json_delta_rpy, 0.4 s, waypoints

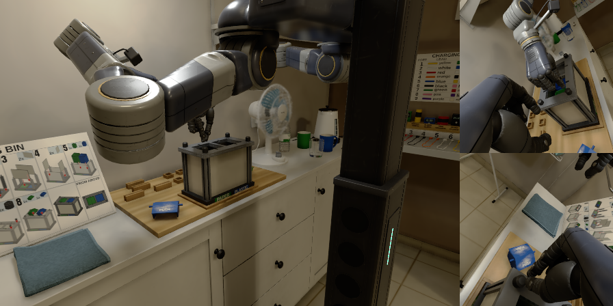R 364 107 254, 0 -1 -100, 0 100 -1, 0, tips 14 38 125, 18 50 125, 7 43 73, -10 40 65, -22 39 59. L 342 286 354, 10 -30 -95, -29 90 -31, 17, tips 15 -24 124, 16 -70 125, 7 -43 74, -10 -40 66, -21 -39 59. Base. Camera -317 658 449, 69 -67 -27, -70 -71 -2

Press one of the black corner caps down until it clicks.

{"right": {"position": {"x": -1.2, "y": -0.9, "z": -22.5}, "grip": 0.01, "thumb": {"thumb_x": 0.6, "thumb_y": 3.6, "thumb_z": -0.6}, "index": {"index_x": -0.6, "index_y": 2.3, "index_z": 0.0}, "middle": {"middle_x": 0.0, "middle_y": 0.0, "middle_z": -0.1}, "ring": {"ring_x": 0.0, "ring_y": 0.0, "ring_z": 0.1}, "little": {"little_x": 0.4, "little_y": 0.1, "little_z": -0.7}}, "left": {"position": {"x": 0.0, "y": -0.1, "z": 0.0}, "thumb": {"thumb_x": -0.1, "thumb_y": 0.0, "thumb_z": 0.0}, "index": {"index_x": -0.1, "index_y": -0.3, "index_z": 0.3}, "middle": {"middle_x": 0.0, "middle_y": -0.1, "middle_z": 0.2}, "ring": {"ring_x": -0.1, "ring_y": 0.0, "ring_z": -0.3}, "little": {"little_x": 0.4, "little_y": 0.0, "little_z": 0.2}}, "base": {"forward": 0.1, "left": -0.1, "turn_left": 0.0}}
